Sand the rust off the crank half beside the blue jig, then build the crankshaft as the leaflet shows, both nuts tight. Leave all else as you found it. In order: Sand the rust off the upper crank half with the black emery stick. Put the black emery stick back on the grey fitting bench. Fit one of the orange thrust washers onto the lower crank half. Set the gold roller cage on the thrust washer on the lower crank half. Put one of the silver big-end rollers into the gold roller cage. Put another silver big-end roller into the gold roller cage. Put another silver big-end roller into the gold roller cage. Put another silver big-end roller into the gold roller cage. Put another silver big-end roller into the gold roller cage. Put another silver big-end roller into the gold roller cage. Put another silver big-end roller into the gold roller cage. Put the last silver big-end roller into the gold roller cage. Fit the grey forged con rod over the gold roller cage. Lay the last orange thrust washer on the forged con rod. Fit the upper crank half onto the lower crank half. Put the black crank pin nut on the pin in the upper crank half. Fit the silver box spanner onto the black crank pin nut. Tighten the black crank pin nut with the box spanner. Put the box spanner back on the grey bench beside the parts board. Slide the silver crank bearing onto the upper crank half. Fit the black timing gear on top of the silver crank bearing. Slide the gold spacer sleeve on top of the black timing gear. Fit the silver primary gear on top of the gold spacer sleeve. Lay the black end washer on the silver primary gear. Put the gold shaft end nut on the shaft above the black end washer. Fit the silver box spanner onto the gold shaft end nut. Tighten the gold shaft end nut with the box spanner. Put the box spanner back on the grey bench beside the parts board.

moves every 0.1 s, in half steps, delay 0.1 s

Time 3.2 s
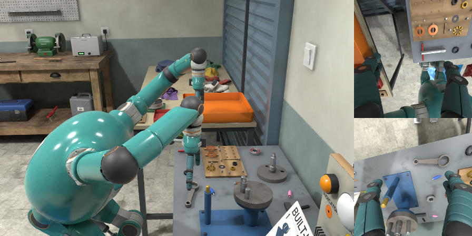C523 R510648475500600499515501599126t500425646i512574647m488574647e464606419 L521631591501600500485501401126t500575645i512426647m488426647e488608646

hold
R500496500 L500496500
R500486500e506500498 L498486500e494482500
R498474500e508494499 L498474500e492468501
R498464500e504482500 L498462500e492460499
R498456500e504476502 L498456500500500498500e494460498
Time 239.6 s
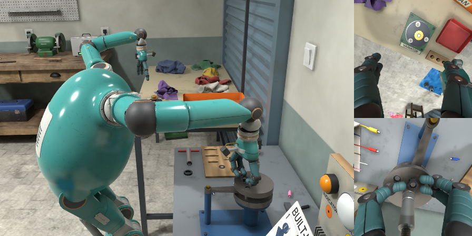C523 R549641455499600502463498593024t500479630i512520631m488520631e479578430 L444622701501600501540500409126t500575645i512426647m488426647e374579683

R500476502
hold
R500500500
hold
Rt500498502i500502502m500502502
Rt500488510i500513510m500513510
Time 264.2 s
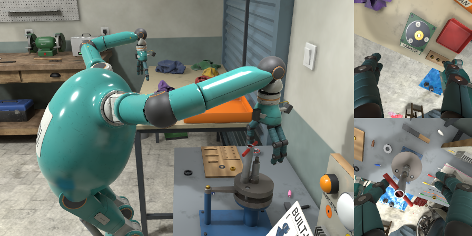C523 R562613449499600500546500411095t500441645i512554646m488554646e491576436 L445622701501600501540500409126t500575645i512426647m488426647e374578683

R496500419500512498500t500517501i500487501m500487501
R459500429500512500500t500529500i500479500m500479500
R427498450500510500500t500522500i500486500m500486500e428498467
R415498486500510500500t500492499i500509500m500510500e416504464
R418500526500510500500t500480499i500515500m500516500
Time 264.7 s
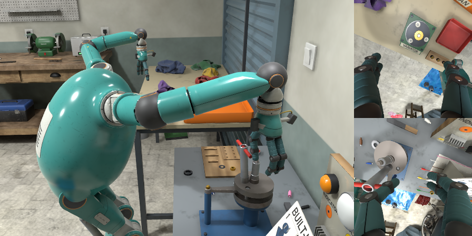C523 R554613433500600500536500407056t500464646i512537647m488537647e485575434 L445622701501600501540500408126t500575645i512426647m488426647e374579683

R442500558500510500500t500477498
R476500578500510502500t500485497i500506499m500506499
R512500577500508502500
R546500562
R559500537t500498500
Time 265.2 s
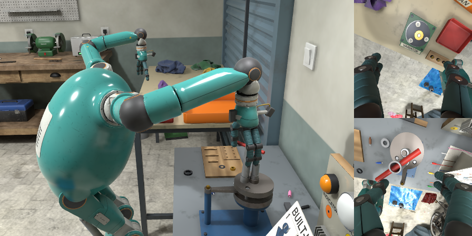C523 R547613449500600499528499404096t500439644i512552647m488553647e476575430 L444622701501600501540500409126t500575645i512426647m488426647e374578683

R553500512t500501501
R538500499t500503501
Rt500504501
Rt500505501
Rt500505501
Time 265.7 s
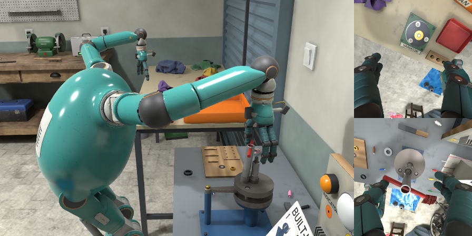C523 R557613452500600500528500404095t500440645i512553647m488553647e487575435 L444622701501600501540500408126t500575645i512426647m488426647e374578683

Rt500506501
hold
R502502500500502500500t500505501
Rt500505500
hold
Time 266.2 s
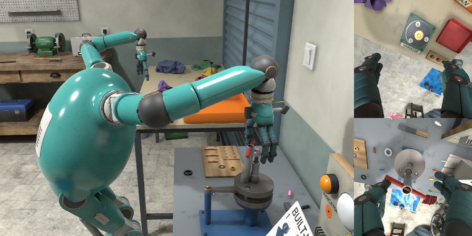C523 R557613452500600500528500404091t500445646i512553647m488553647e487575435 L444622701501600501540500409126t500575645i512426647m488426647e374578683

Rt500504500
hold
Rt500502500i500499500m500499500
R498500502500498500500t500500501i500491500m500491500
R491498507500496500500t500503500i500497500m500497500
R487498511500494500500t500514500i500491500m500491500
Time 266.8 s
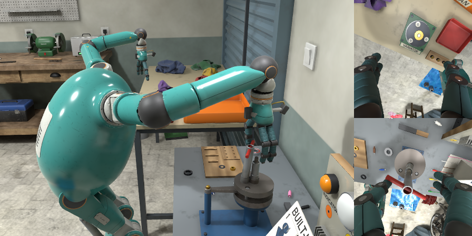C523 R556613452500600500529500404085t500446646i512549647m488549647e487575434 L444622701501600501540500409126t500575645i512426647m488426647e374578683

R485498511500492500500t500529497i500482499m500482499
R489498509500494500500t500535494i500475497m500475497
Rt500528494i500478497m500478497
Rt500487502i500507501m500507501
R502500496t500477503
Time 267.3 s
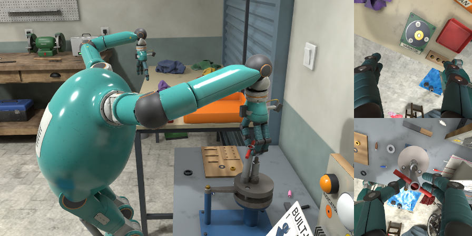C523 R553613455500600500533500406030t500477643i512525644m488525644e485575434 L444622701501600501540500409126t500575645i512426647m488426647e374578683

Rt500474502m500516502
Rt500489500m500507500
Rt500500499m500502500
Rt500505500
hold
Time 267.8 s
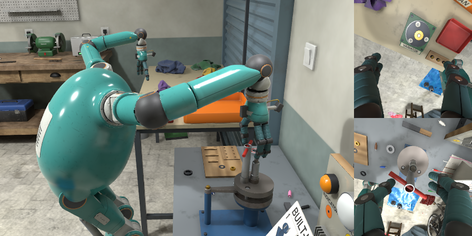C523 R554613454500600500533500406069t500455645i512540647m488541647e485575434 L444622701501600501540500409126t500575645i512426647m488426647e374578683

R496500502500510500500
R492500503500524500500
R488500503500534500500
R488500503502536500500
R490500501502546500500e492506495
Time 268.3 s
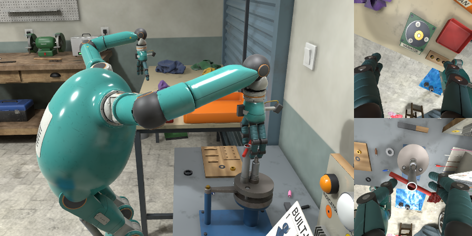C523 R552613455500600500515500401066t500458645i512540647m488541647e484575433 L444622701501600501540500409126t500575645i512426647m488426647e374578683

R494500498500562500500
R498500496500572500500
R500500496500574502500
R500500498500574502500
R498500498500574500500
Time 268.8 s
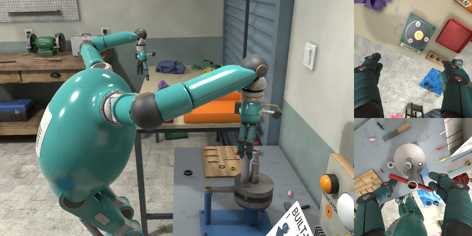C523 R551613454500600500456500410066t500458645i512540647m488541647e482575433 L444622701501600501540500409126t500575645i512426647m488426647e374579683

R498500498500564500500
R498500498500550500500m500499499
R498500498500542500500
R498500498500538500500e500506498
R500500498500538500500
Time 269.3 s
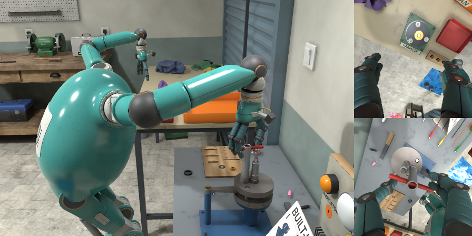C523 R550613454500600500418500443066t500458645i512540647m488541646e481574433 L444622701501600501540500409126t500575645i512426647m488426647e374579683

R500500500502538500500
R498500500500532500500t500501500m500499500
R498498498500522500500
R500500498500516500500
R500500498500516502500
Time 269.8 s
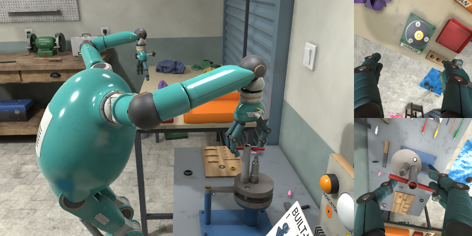C523 R550613454501600500406501467066t500458645i512540647m488542646e481575432 L444622701501600501540500409126t500575645i512426647m488426647e374579683

R500500500500516502500
R500500500500516500500m500498500
R500500498500516500500
R500500498500516500500m500497501
R500500500500516500500
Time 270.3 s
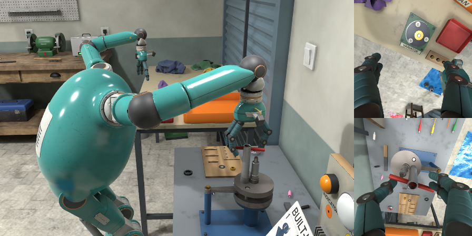C523 R550613453500600500402500479066t500458645i512540647m488542646e481574432 L444622701501600501540500409126t500575645i512426647m488426647e374579683

R498500498500516500500
R500500498500516500500
R500500498500518500500m500496500
R500500498500516502500t500502500
R500500500500500500500m500494499
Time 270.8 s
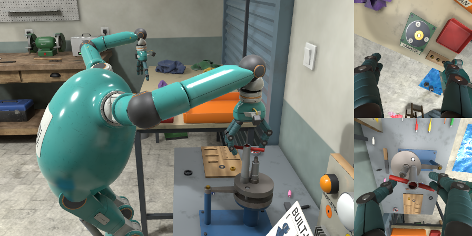C523 R550613454501600500401501489068t500457645i512540647m488543648e480574432 L444622701501600501540500409126t500575645i512426647m488426647e374579683

hold
hold
Rm500495499
Rt500503500m500494499
Rt500502500i500502500m500495499
R500500498500500502500t500492501i500511500m500505500
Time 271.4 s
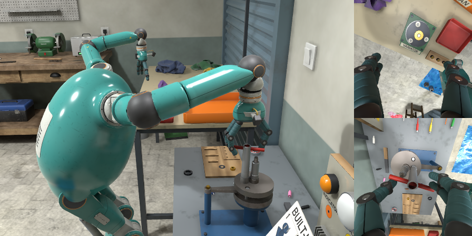C523 R550613454501600500401501486067t500457645i512540647m488542647e480574432 L444622701501600501540500409126t500575645i512426647m488426647e374579683

R502500498500492502500t500482500i500519500m500516500
R502500500500486502500t500475499i500520500m500522499
R502500502500482502500t500479498m500519499
R500500500500486500500t500492499m500509499
R500500500t500501500m500502500
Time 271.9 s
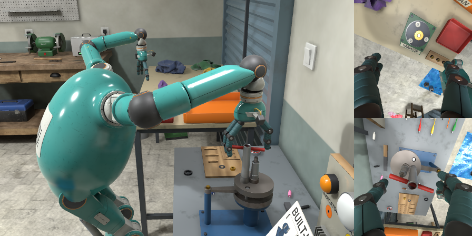C523 R550613454500600500403500476109t500435645i512561647m488561647e481574433 L444622701501600501540500408126t500575645i512426647m488426647e374579683

Rm500499500
Rt500503500
hold
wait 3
R500500500500504500500
R500500502500512500500
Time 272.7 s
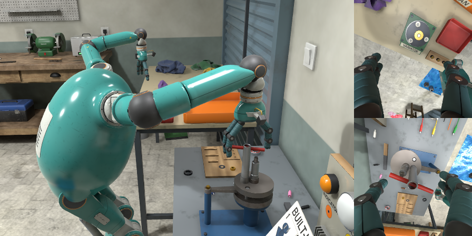C523 R550613454500600500404500474109t500437645i512562647m488563646e481574433 L444622701501600501540500409126t500575645i512426647m488426647e374579683

R502500504500522500500
R502498504500530500500
R500498504502532500500
R500498504502532500500
R502500504500534502500
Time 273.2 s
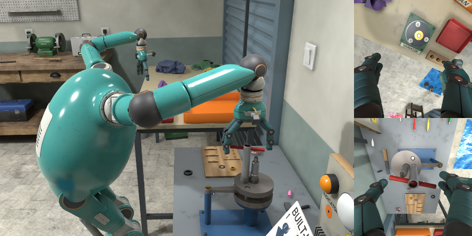C523 R550612455500600500400500497109t500437645i512562647m488563646e481574433 L444622701501600501540500409126t500575645i512426647m488426647e374579683

R502500504500534502500
R502500504500532500500
R500498504500532500500
R500498504500528500500
R500500502500522500500
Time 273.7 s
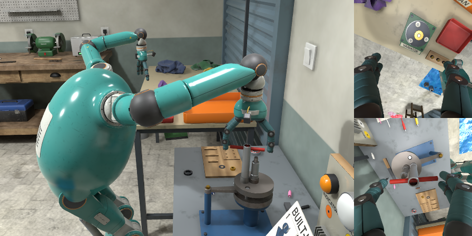C523 R550612456500600500404500528109t500437645i512562647m488563646e482573433 L444622701501600501540500409126t500575645i512426647m488426647e374579683

R500500502500514500500
hold
R500500500
hold
hold
R500500500500496500500
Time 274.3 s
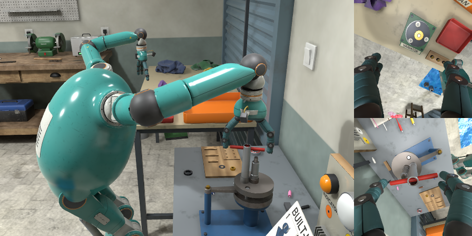C523 R550612456500600500407500536109t500437645i512562647m488563646e482573433 L444622701501600501540500409126t500575645i512426647m488426647e374579683

R500500502500492500500
hold
R500500502500496500500
R500500500
hold
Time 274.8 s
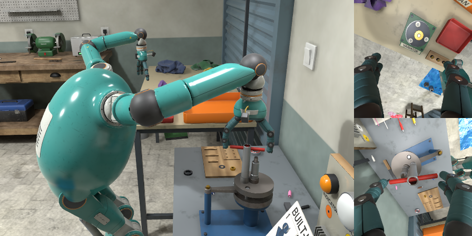C523 R550612456500600500405500532109t500437645i512562647m488563646e482573433 L444622701501600501540500409126t500575645i512426647m488426647e374579683

Rm500498500
Rt500508500i500492499m500490500
Rt500511500i500489499m500487500
Rt500511500i500489499m500487500
Rt500501500i500501500m500488500
Rt500501501i500494501m500498500
Rt500508502i500489502m500496501
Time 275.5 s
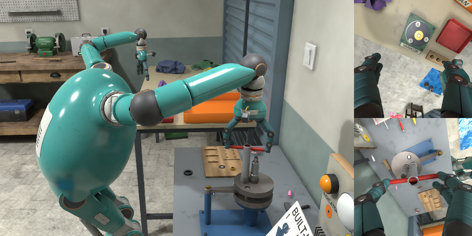C523 R550612456500600500405500532092t500443645i512557646m488548646e482573433 L444622701501600501540500409126t500575645i512426647m488426647e374579683

Rt500514502i500485501m500494501
Ri500487501
Rt500518500i500481500m500490500
Rt500518499i500480500m500492499
Rt500518499m500493499
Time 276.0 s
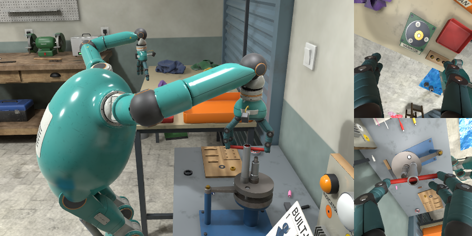C523 R550612456500600500405500532086t500444646i512556647m488540647e482573433 L444622701501600501540500409126t500575645i512426647m488426647e374579683

Ri500478499
Rm500499500
hold
R500498500
R500492500
R498486502
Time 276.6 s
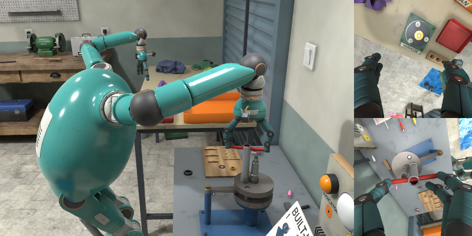C523 R550612456500600500405500532082t500446645i512556646m488534646e482573433 L444622701501600501540500409126t500575645i512426647m488426647e374579683

R496480502e506506500
R494474500e506506500
R490470505e504502500
R483472515
R478482532498498502500
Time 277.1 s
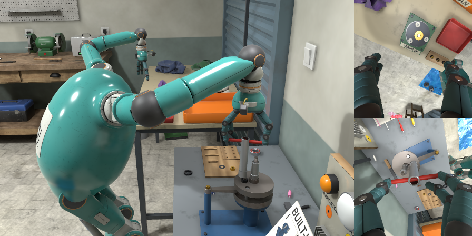C523 R549606457500600500405500532082t500446645i512557646m488534646e483574433 L444621701501600501540500409126t500575645i512426647m488426647e374579683

R472490552
R466500574496496500500
R463512588496494500500
R463524596496494502500
R465532600496494504500
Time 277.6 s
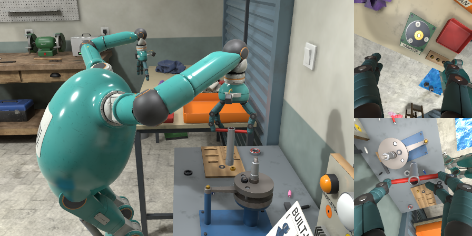C523 R540606475500600497404501529082t500446645i512557646m488534646e484573434 L444622701501600501540500409126t500575645i512426647m488426647e374579683

R464536602494492504500
R462540601494492502500
R463542599494492502500
R463544597494490502500
R463546597494490502500e576512556
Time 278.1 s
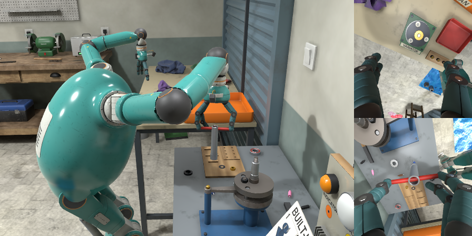C523 R530617502499599490402501521082t500446645i512557646m488534646e498575441 L444622701501600501540500409126t500575645i512426647m488426647e374579683

R465546598494492502500
R465546598494492502500
R463550596494490502500
R463552596494490502500
R465552594494492500500
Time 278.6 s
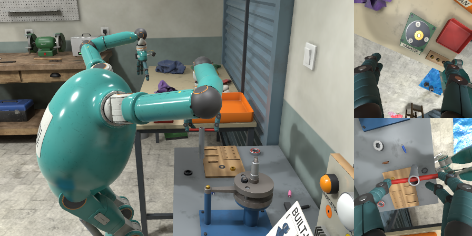C523 R521631528500599483401502512082t500446645i512557646m488534646e520580461 L444622701500600501540501409126t500575645i512426647m488426647e374579683

R465550592494494500500
R465548590494494500500e542522613
R468546582496492500500
R472544574496494500500
R477538562498496502500
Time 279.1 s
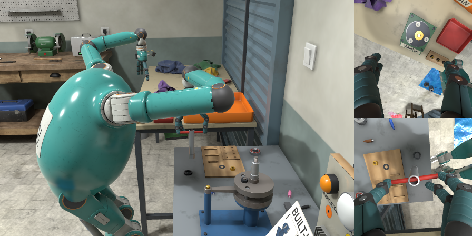C523 R512644552502597477400503505082t500446645i512557646m488534646e534587491 L444622701500600501540500409126t500575645i512426647m488426647e374579683

R480532553498496500500
R485524541
R490518529
R493510518t500516500i500476500
R495504508
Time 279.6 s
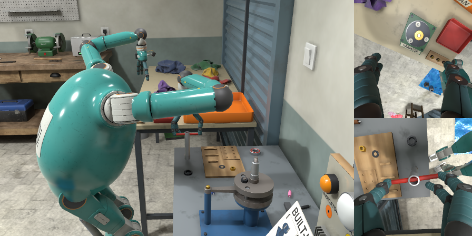C523 R507652564502597476400503503082t500446645i512557646m488534646e535593508 L444622701501600501540500408126t500575645i512426647m488426647e374579683

hold
R500500502
hold
hold
hold
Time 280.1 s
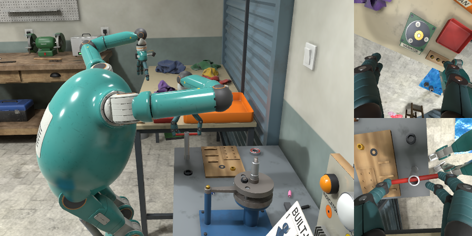C523 R507652564502597476400503503082t500446645i512557646m488534646e535594510 L444622701501600501540500409126t500575645i512426647m488426647e374579683

R500500498
R500502498
R500504500
R500506500
R500508500
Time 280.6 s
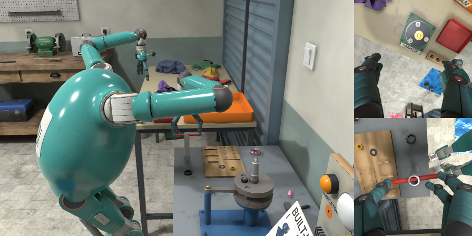C523 R507653564502597476400503503082t500446645i512557646m488534646e535594509 L444622701501600501540500409126t500575645i512426647m488426647e374579683

R500508500
R500508500
R500508500
R500498500
hold
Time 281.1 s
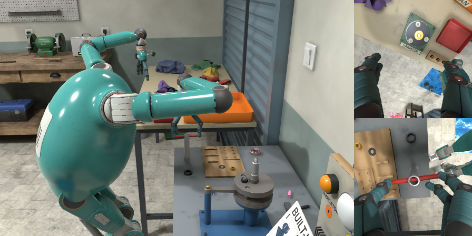C523 R507654564502597476400503503082t500446645i512557646m488534646e535595510 L444622701501600501540500409126t500575645i512426647m488426647e374579683

hold
hold
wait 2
R497500510502498500500
R494502522504498502500
R493508534508500503500
